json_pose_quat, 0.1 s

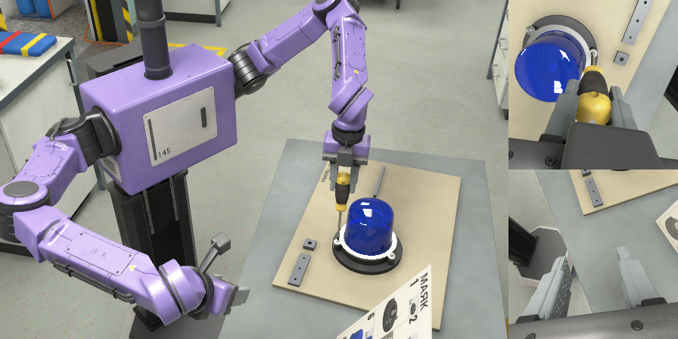R 561 -199 1081, -24 67 -71, 94 34 0, 50. L 492 176 1077, 3 -5 -100, -80 -60 0, 32. Base. Camera 1110 -573 1864, -62 50 -61, 64 76 -3
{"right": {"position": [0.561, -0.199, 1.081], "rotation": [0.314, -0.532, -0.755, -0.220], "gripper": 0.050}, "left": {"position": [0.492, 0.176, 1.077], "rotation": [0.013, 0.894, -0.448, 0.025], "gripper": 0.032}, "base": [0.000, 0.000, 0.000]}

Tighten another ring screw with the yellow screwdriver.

{"right": {"position": [0.561, -0.200, 1.081]}, "left": {"position": [0.494, 0.177, 1.076], "rotation": [0.024, 0.702, -0.711, 0.022], "gripper": 0.000}}
